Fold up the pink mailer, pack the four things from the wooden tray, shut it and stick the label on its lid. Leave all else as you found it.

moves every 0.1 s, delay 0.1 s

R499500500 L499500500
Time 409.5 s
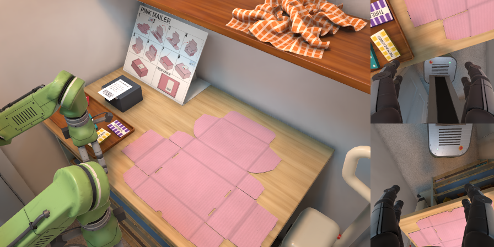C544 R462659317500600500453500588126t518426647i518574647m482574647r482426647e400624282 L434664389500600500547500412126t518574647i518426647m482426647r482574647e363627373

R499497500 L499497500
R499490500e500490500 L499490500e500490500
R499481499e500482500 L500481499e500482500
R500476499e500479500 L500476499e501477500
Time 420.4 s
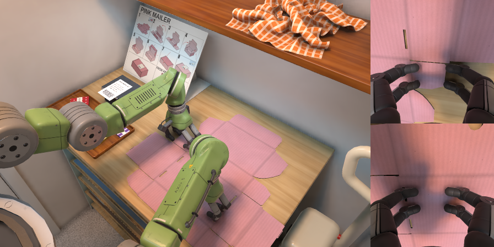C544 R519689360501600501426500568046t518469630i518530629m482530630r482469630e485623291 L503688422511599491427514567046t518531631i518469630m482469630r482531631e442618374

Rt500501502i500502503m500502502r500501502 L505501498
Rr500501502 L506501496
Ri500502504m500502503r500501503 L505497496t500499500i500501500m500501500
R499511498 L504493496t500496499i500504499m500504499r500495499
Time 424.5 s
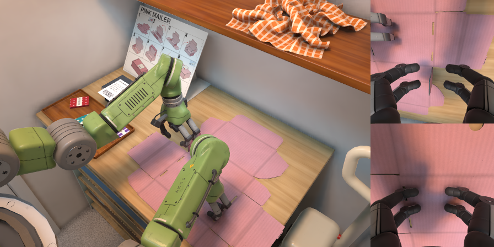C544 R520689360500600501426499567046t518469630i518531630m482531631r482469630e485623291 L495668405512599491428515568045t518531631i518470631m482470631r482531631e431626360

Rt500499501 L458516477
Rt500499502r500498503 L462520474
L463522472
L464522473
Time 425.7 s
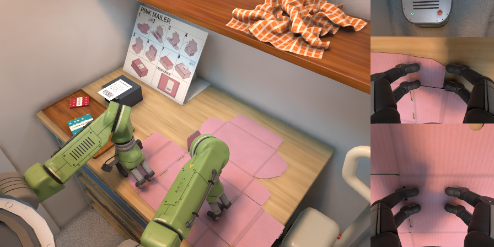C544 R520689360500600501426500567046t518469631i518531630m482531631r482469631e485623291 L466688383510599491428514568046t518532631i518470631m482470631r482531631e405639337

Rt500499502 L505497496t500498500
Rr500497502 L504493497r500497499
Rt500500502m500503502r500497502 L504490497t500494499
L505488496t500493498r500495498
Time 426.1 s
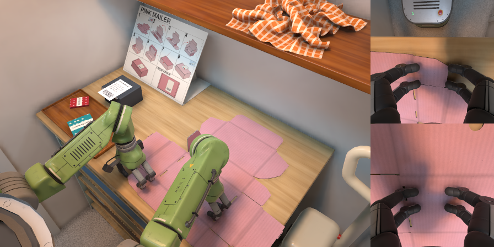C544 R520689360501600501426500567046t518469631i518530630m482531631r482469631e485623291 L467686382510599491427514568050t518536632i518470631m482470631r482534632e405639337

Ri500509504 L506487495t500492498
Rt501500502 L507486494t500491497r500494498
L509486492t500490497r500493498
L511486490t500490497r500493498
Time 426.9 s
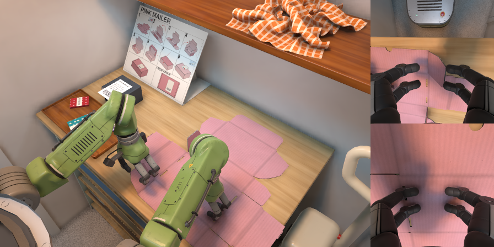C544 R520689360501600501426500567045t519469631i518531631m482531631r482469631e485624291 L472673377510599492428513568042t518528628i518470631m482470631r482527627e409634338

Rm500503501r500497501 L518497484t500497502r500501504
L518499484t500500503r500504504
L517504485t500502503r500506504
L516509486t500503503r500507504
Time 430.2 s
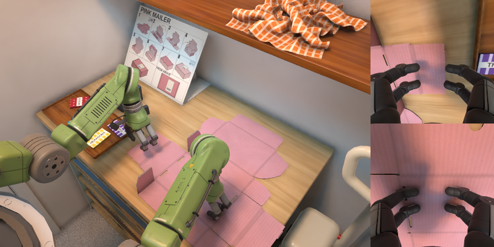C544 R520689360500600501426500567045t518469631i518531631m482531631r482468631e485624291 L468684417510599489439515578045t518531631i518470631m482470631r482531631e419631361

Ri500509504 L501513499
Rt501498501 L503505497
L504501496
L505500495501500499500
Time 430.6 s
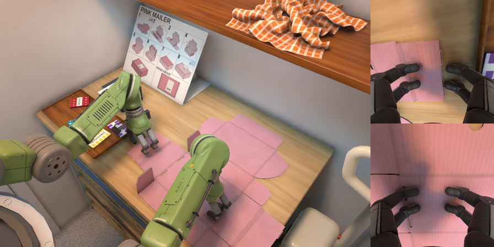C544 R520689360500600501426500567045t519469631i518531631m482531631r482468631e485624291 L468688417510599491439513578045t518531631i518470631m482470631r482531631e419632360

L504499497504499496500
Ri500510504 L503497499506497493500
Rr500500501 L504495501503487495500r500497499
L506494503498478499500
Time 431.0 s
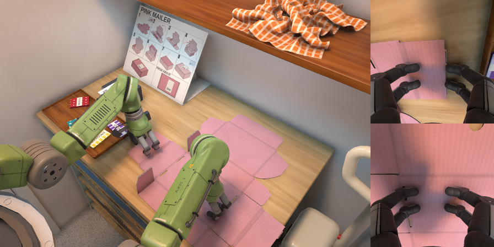C544 R520689360500600501426500567046t519469631i518531630m482531631r482468631e485624291 L470687416516599497437513576045t518531631i518470631m482470631r482533631e416634356

L506493502494483504500
Rt499499501 L505492499492494507500
Rm500500501 L505486496494504505500t500496499
Rm500500501 L506481492498509502500t500495498
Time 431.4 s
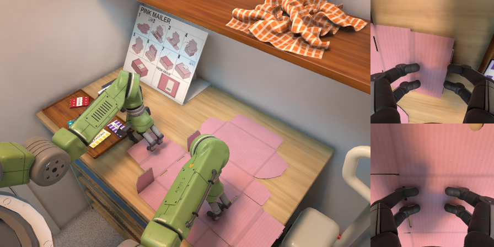C544 R520689360500600501426500567046t518469631i518531630m482531631r482468630e485624291 L471684417511599492423514562049t518535632i518470631m482470631r482531630e420631361

Rt500500502m500500501r500501502 L508477489500507500500t500494498r500501500
L512475487t500493498
L516474484t500492498
Rm500500501 L519474481t500492498
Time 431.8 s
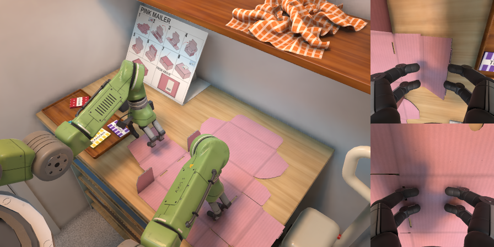C544 R520689360500600501426500567046t518469631i518531630m482531631r482468631e485624291 L475673413511599491428514568048t518534631i518470631m482470631r482531630e422628360

Rm500499500 L523474478t500497499
Rr500501501 L526476476t500502501
Rm500499500 L528483473t500503501
L529491473
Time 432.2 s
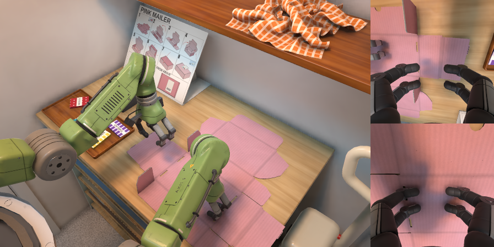C544 R520689360500600501426500567046t518470631i518532630m482531631r482469631e485624291 L485663403511599491428514568043t518529630i518470631m482470631r482531630e427624357

L523503478
L516512486t500501500
L508518493
Rt500498501 L503521497
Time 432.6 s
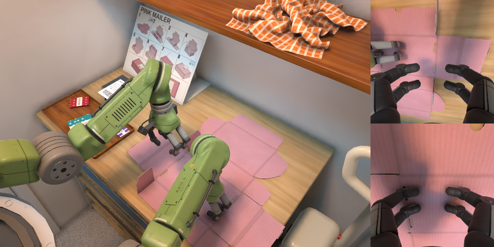C544 R520689360500600501426500567046t518470631i518532630m482531631r482469631e485624291 L494665395510599491428514568045t518531630i518470631m482470631r482531630e430626355

L501524499
L501525499
Ri500508505r500500502 L502525498
Rt501498502 L503526497
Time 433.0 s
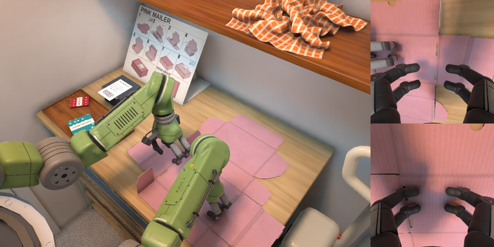C544 R520689360500600501426500567046t518470631i518532630m482531630r482469630e485624291 L495675394510599490428514568045t518531630i518470631m482470631r482531630e429630354

L502526498
L501521499
L496496504
L491470509
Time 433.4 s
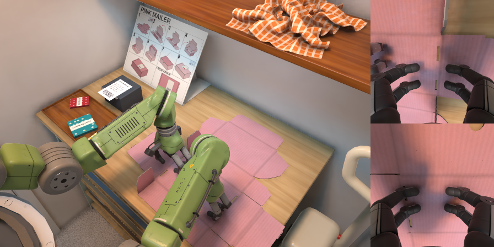C544 R520689360500600501426500567046t519470631i518532630m482531630r482469631e485624291 L495684393510599490428514568045t518531630i518470631m482470631r482531630e428632353

L490457510500500500500
Rt500498502m500500501 L491455508
L494457507
Ri500508505m500501500 L495462506
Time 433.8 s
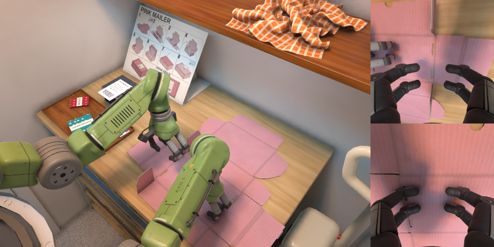C544 R520689360500600501426500567046t519470631i518531630m482531631r482469631e485624291 L491667397511599491428514568045t518531630i518470631m482470631r482531630e429626356

Rt499498501r500500501 L498477503
L499492501
hold
hold
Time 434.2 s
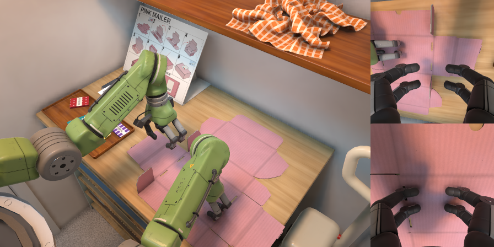C544 R520689360500600501426500567046t518469631i518531630m482531630r482469630e485624291 L490659398511599490428514568045t518531630i518470631m482470631r482531630e429623357

hold
Rt500498502
L501500501
hold
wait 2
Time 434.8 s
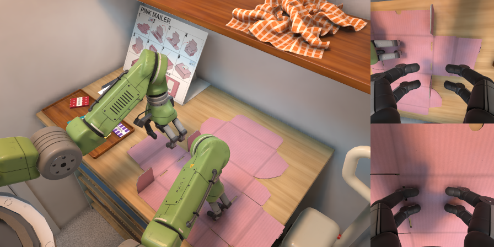C544 R520689360500600501426499567046t518469631i518531630m482531630r482469630e485624291 L490658398510599490428514568045t518531630i518470631m482470631r482531630e429623357

L488513511500502500500e493504501
L476526522501505500500e486507502
L471531526501506499500
L472530527501506499500
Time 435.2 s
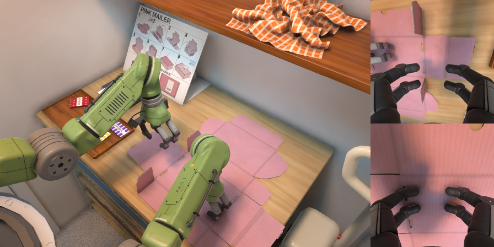C544 R520689360500600501426499567046t518469631i518531630m482531630r482469630e485623291 L482667406510599490432514572045t518531630i518470631m482470631r482531630e425625358

Rt501499502i500508505 L472530526501505499500
L473529525501505500500
Rr500501502 L477529522501505500500
L482527516501504500500
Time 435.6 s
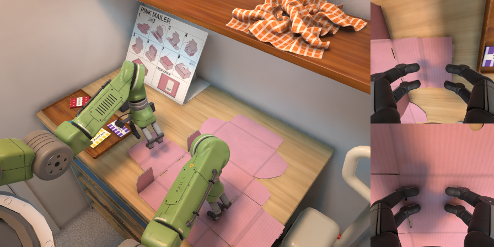C544 R520689360500600501426500567046t519469631i518531630m482531630r482469630e485623291 L471680416510599490439514578045t518531630i518470631m482470631r482531630e420629361

L490525508
L498519502
L501511499
Rt499498501 L503504498
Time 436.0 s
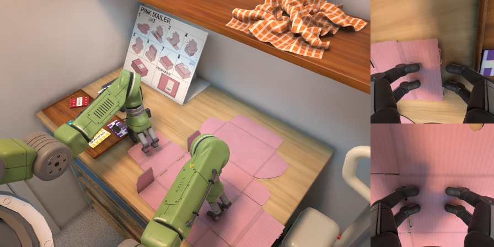C544 R520689360500600501426500567046t519469631i518531631m482531630r482469631e485623291 L468688418510599490440514579045t518531630i518470631m482470631r482531630e419631361

L505501496
L505500495501500499500
L504498496504499496500r500499500
L503496498507497493500
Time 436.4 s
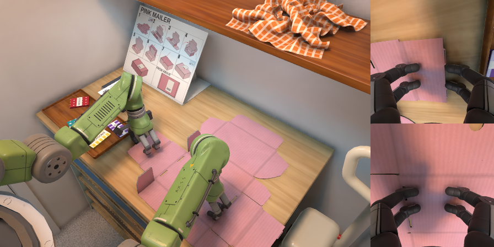C544 R520689360500600501426500567046t518469631i518531630m482531630r482469631e485624291 L470688417512599493440513579045t518531630i518470631m482470631r482534631e418632359

L504495500503487495500r500496500
Rt500499502 L506495502498478499500r500495500
Rr500501501 L507493501494483504500r500495499
L506491498492494507500t500498500
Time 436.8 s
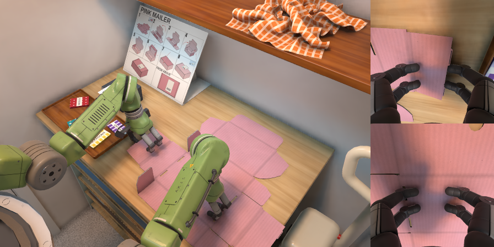C544 R520689360500600501426500567046t518469631i518531631m482531630r482469631e485624291 L471686418515599496424514563048t518534631i518470631m482470631r482531631e418633358

L505486495494503505500
Rt501499501 L506482492498509502500t500496500
L508479490500508500500t500495500
Rt501500501 L512476488t500496499
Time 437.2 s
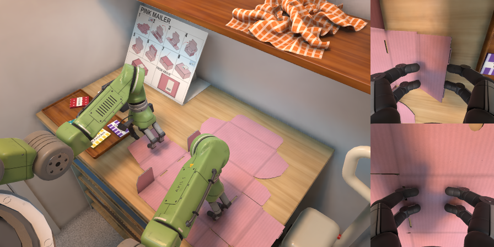C544 R520689360500600501426500567046t519469631i518531630m482531630r482469631e485623291 L473678415511599491428514568046t518532631i518470631m482470631r482531630e421629360

L516474485t500496499r500497500
L519473482
L523473478t500497499
L527476475t500498499
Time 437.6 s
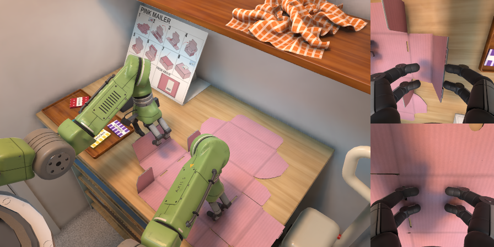C544 R520689360500600501426500567046t519469631i518531630m482531630r482469631e485623291 L481667408511599491428514568044t518530631i518470631m482470631r482530630e425625359

L529482472t500499499
Rt499500501r500502501 L529490472
L524502477r500500501
L517513484499500500500t500501500r500501501
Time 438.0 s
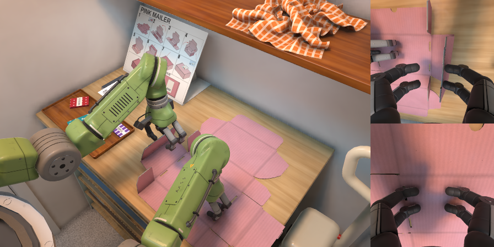C544 R520689360500600501426499567046t518470631i518531630m482531630r482469630e485624291 L492662397510599491428513569043t518529630i518470631m482470631r482529630e430624356

Rm500499500r500501501 L508519492r500502500
L503522497
L501524499t500501501
L501525499
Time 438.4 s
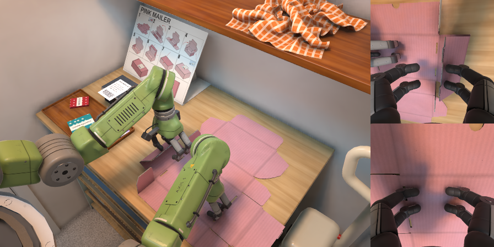C544 R520689360500600501426499567046t518470631i518532630m482531630r482469630e485624291 L495671395510599490428514569044t518530630i518470631m482470631r482531630e430628355

L502526498
L503527497
L503526497
Rt500499501 L501521499
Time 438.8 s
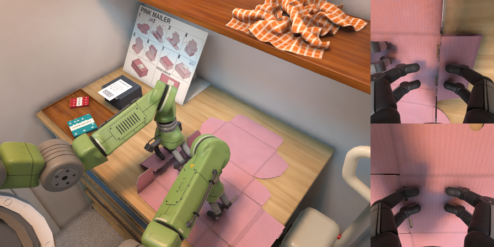C544 R520689360500600501426499567046t518470631i518532630m482531630r482469630e485624291 L496682394510599490429514569045t518531631i518470631m482470631r482530630e429631354

L496497504t500501500r500501501
L491471509
Rt500499502 L490457510
L491455509
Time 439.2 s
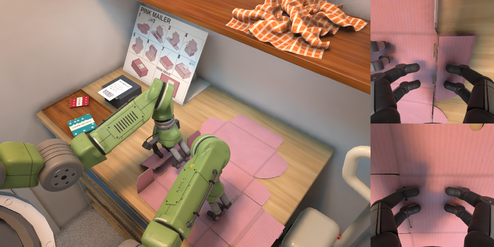C544 R520689360500600501426499567046t518470631i518531630m482531630r482469630e485624291 L493674396511599491428514568046t518531631i518470631m482470631r482531631e429629355

L493457507
L495462505t500499500
L498477503
Re498505498 Le501489501
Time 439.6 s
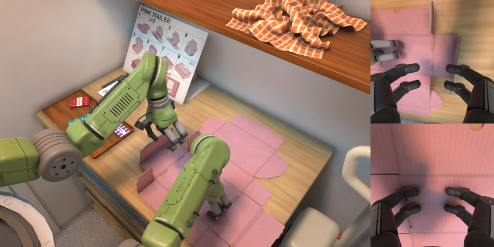C544 R520689360500600501426499567046t518470631i518532630m482531630r482469630e485623291 L491659398511599491429514569045t518531631i518470631m482470631r482531631e429623357

Rt500498501 L500499501
Ri500507504r500500501
hold
Rr500500502 Li500499500m500499500
Lt500505505i500494505m500494505r500505505
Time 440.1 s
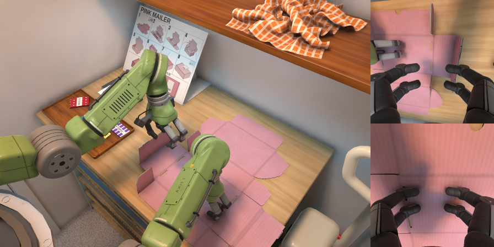C544 R520689360500600501426499567046t518469631i518531630m482530630r482469630e485624291 L491659399510599490428514568045t518531631i518469631m482469631r482531631e429621357

Rm500501501 Lt500517513i500481513m500481513r500518513
Lt500533515i500467515m500467515r500532515
Ri500507505 Lt500534510i500465509m500465509r500535509
Rt501499502 Li500477503m500477503r500523503
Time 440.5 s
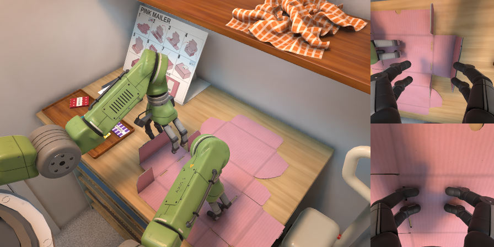C544 R520689360500600501426499567046t518469631i518531630m482530630r482469630e485624291 L491659399510599490428514568109t518562647i518437647m482437647r482563647e429621357

Lt500512500i500489500m500489500r500511500
Li500497500
hold
R498510497 L499500500501500501500t500496499i500503500m500503500r500497500
R499502494m500502501 L495499500505500505500t500490500i500509500m500509500r500491500
